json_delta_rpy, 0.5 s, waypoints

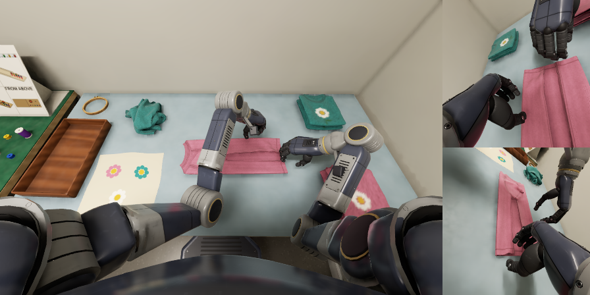R 389 -271 68, 0 0 -100, 44 90 0, 38, tips 15 20 124, 21 73 125, 4 73 125, -13 74 121, -27 75 109. L 509 -133 82, -1 1 -100, -46 89 1, 38, tips 15 -20 124, 21 -73 125, 4 -73 125, -12 -73 122, -28 -75 109. Base. Head 0 58. Camera 102 -2 630, 53 0 -85, 0 -100 0

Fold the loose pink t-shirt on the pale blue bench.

{"right": {"position": {"x": -1.8, "y": 6.9, "z": -16.1}, "rotation": {"roll": 0.0, "pitch": 0.2, "yaw": 20.4}, "thumb": {"thumb_x": 0.1, "thumb_y": -0.2, "thumb_z": 0.0}, "index": {"index_x": 0.0, "index_y": 0.1, "index_z": 0.0}, "middle": {"middle_x": -0.8, "middle_y": 0.9, "middle_z": -0.3}, "ring": {"ring_x": 0.0, "ring_y": -0.4, "ring_z": 0.0}, "little": {"little_x": 0.1, "little_y": 0.2, "little_z": 0.0}}, "left": {"position": {"x": -4.3, "y": -101.0, "z": -13.2}, "rotation": {"roll": -0.2, "pitch": -0.4, "yaw": -21.9}, "thumb": {"thumb_x": 0.1, "thumb_y": 0.2, "thumb_z": 0.0}, "index": {"index_x": -0.1, "index_y": 0.8, "index_z": -0.1}, "middle": {"middle_x": 0.0, "middle_y": -0.1, "middle_z": 0.0}, "ring": {"ring_x": 0.0, "ring_y": -0.1, "ring_z": 0.0}, "little": {"little_x": 0.1, "little_y": -0.2, "little_z": 0.0}}, "base": {"forward": -0.1, "left": 0.0, "turn_left": 0.0}}
